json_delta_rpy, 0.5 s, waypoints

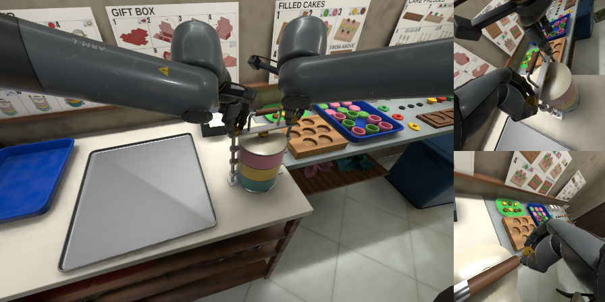R 547 -235 222, 0 -1 -100, 71 -71 1, 18, tips 16 29 123, 25 63 124, 6 64 124, -14 43 56. L 515 -75 223, 1 1 -100, -81 59 0, 20, tips 17 -28 123, 25 -64 125, 6 -64 125, -14 -43 56. Base. Head -7 43. Camera 133 -8 511, 72 -9 -69, -12 -99 0

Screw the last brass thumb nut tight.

{"right": {"position": {"x": -0.4, "y": -1.4, "z": 0.2}, "rotation": {"roll": 0.1, "pitch": 0.1, "yaw": 1.5}, "grip": 0.06, "thumb": {"thumb_x": -0.5, "thumb_y": -0.3, "thumb_z": 0.2}, "index": {"index_x": 0.0, "index_y": -0.4, "index_z": 0.3}, "middle": {"middle_x": 0.0, "middle_y": -0.9, "middle_z": 0.2}, "ring": {"ring_x": 0.2, "ring_y": 0.1, "ring_z": 0.0}}, "left": {"position": {"x": 0.0, "y": -1.4, "z": 0.6}, "rotation": {"roll": 0.1, "pitch": 0.0, "yaw": 0.5}, "grip": 0.06, "thumb": {"thumb_x": 0.6, "thumb_y": -0.1, "thumb_z": 0.0}, "index": {"index_x": -0.1, "index_y": -0.4, "index_z": -0.3}, "middle": {"middle_x": 0.0, "middle_y": 0.2, "middle_z": 0.8}, "ring": {"ring_x": 0.1, "ring_y": -0.1, "ring_z": -0.1}}}
